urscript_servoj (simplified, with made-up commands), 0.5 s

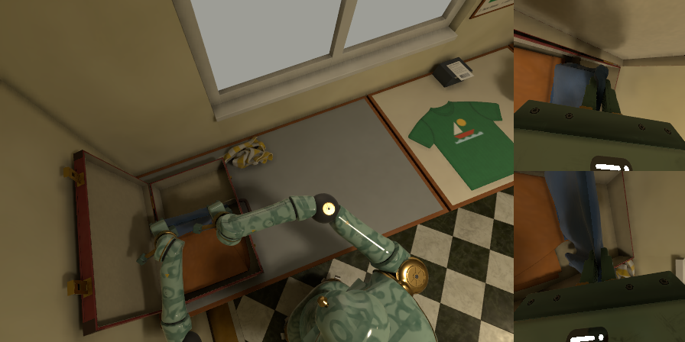R joints 127 -5 -95 62 -136 88 -29, 711 82 221, 68 5 -73, 71 -27 65, 8. L joints 108 32 -64 73 79 -97 -40, 789 263 228, 70 10 -71, 70 -28 66, 10. Torso joints 142. Base. Camera 376 68 1110, 35 -22 -91, -66 -75 -7
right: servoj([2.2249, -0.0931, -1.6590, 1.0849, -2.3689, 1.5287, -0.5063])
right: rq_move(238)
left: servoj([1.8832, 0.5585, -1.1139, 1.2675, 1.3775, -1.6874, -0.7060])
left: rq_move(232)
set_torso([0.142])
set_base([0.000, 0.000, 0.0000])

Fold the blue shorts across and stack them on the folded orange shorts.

right: servoj([2.1882, -0.0684, -1.6591, 1.2380, -2.4284, 1.5710, -0.3886])
right: rq_move(241)
left: servoj([1.8329, 0.6722, -1.1583, 1.4521, 1.4035, -1.7109, -0.6106])
left: rq_move(242)
set_base([0.000, 0.000, -0.0002])
